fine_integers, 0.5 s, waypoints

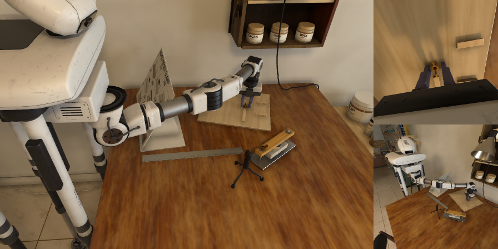R 803 419 822, -1 0 -100, 98 -21 -1, 27. Base. Camera 444 -659 1616, 4 76 -65, 100 -5 0
80285,41915,82216,-24373,-19692,94,2675,0,0,0

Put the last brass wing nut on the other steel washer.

80282,41913,82326,-24311,-19642,7,0,-20,13,0
